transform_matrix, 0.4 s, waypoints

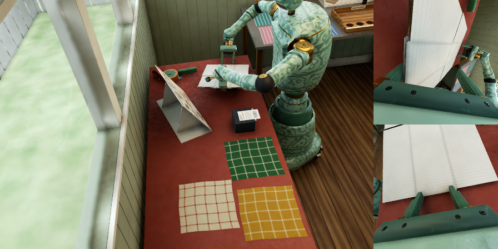R 408 -268 17, 15 80 -57, 98 -18 1, 64. L 468 100 146, -12 -66 -74, -13 -73 67, 110. Base. Camera 606 1687 1353, 6 -72 -70, -99 3 -11
right matrix: 0.097 0.983 0.154 0.408 0.566 -0.182 0.804 -0.268 0.819 0.009 -0.574 0.017; gripper: 0.064
left matrix: 0.984 -0.126 -0.123 0.468 -0.176 -0.733 -0.657 0.100 -0.007 0.669 -0.743 0.146; gripper: 0.110
base: 0.000 0.000 0.000

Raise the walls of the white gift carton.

right matrix: 0.097 0.983 0.155 0.408 0.566 -0.183 0.804 -0.268 0.819 0.010 -0.574 0.017
left matrix: 0.986 -0.121 -0.116 0.468 -0.167 -0.728 -0.665 0.097 -0.004 0.675 -0.737 0.145
